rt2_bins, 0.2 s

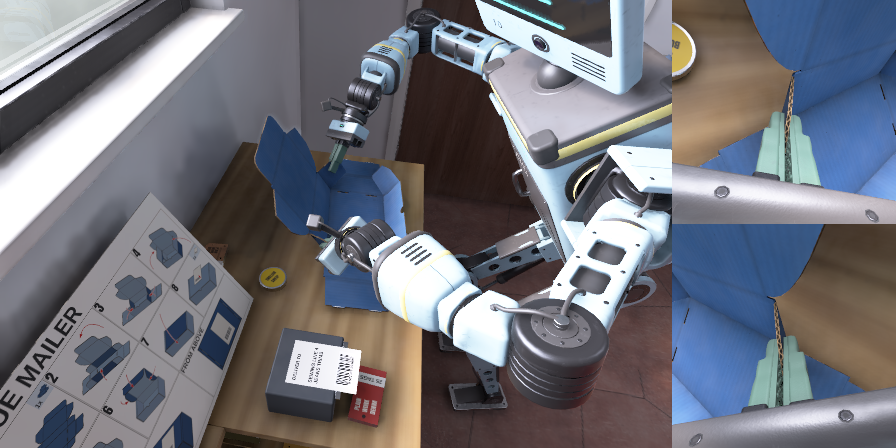R 553 -133 68, 38 61 -69, 56 -75 -36, 2. L 561 144 68, 34 -63 -69, -61 -71 35, 2. Base. Camera 569 749 719, -3 -72 -70, -100 0 4

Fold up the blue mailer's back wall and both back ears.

0 131 124 131 136 105 152 254 128 130 130 119 104 109 255 128 128 128
